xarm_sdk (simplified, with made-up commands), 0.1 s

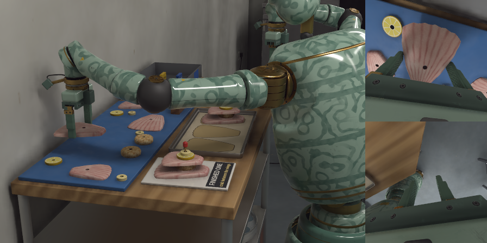R 450 -301 147, 0 0 -100, 20 -98 0, 44. L 557 550 86, 0 0 -100, 46 -89 0, 98. Base. Camera -657 1432 601, 64 -70 -32, -74 -67 -1
right.set_servo_cartesian([450.3, -300.6, 146.5, -179.9, 0.0, 11.4])
right.set_gripper_position(342)
left.set_servo_cartesian([557.3, 549.5, 85.9, -180.0, 0.1, 27.3])
left.set_gripper_position(758)
base.move(0.0, 0.0, 0.0)

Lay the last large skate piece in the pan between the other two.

right.set_servo_cartesian([450.2, -300.7, 146.5, -179.9, 0.0, 11.4])
left.set_servo_cartesian([557.3, 549.4, 85.9, -180.0, 0.0, 27.3])
left.set_gripper_position(733)
base.move(0.0, 0.0, 0.1)
